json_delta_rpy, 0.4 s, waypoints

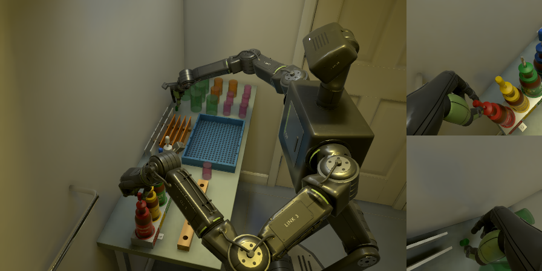R 491 -627 48, -1 0 -100, 43 -90 0, 14, tips 15 26 125, 15 68 126, 6 44 74, -10 40 66, -21 39 60. L 569 125 228, 3 -2 -100, -87 49 -4, 3, tips 16 -33 125, 16 -59 126, 7 -44 65, -10 -42 57, -22 -41 52. Base. Camera 410 800 1021, -3 -77 -64, -100 2 2

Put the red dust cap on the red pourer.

{"right": {"position": {"x": -0.6, "y": 0.6, "z": -24.9}, "rotation": {"roll": 0.1, "pitch": -0.3, "yaw": 0.0}, "grip": 0.04, "thumb": {"thumb_x": 0.1, "thumb_y": 6.8, "thumb_z": 0.0}, "index": {"index_x": 0.1, "index_y": -10.1, "index_z": 0.1}, "middle": {"middle_x": -0.1, "middle_y": 0.1, "middle_z": 0.0}, "ring": {"ring_x": 0.0, "ring_y": 0.1, "ring_z": -0.4}, "little": {"little_x": 0.2, "little_y": -0.1, "little_z": -0.7}}, "left": {"position": {"x": 0.4, "y": 0.1, "z": 3.0}, "grip": 0.15, "thumb": {"thumb_x": -1.1, "thumb_y": 6.8, "thumb_z": 0.0}, "index": {"index_x": -1.1, "index_y": -8.4, "index_z": 0.0}, "middle": {"middle_x": 0.0, "middle_y": 0.0, "middle_z": 2.0}, "ring": {"ring_x": 0.0, "ring_y": 0.0, "ring_z": 2.0}, "little": {"little_x": 0.0, "little_y": 0.0, "little_z": 2.0}}, "base": {"forward": 0.0, "left": -0.1, "turn_left": 0.0}}
